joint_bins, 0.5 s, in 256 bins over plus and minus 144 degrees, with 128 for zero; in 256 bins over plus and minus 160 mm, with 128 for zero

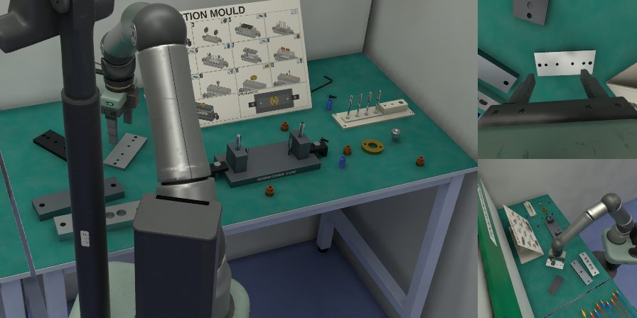R joints -25 36 3 93 -2 51 -52, 536 256 85, 0 0 -100, 99 -16 0, 78. Torso joints 469. Base. Camera -941 -138 1173, 79 6 -61, 12 -99 7

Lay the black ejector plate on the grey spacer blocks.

117 139 125 112 130 133 150 181 128 128 128 128
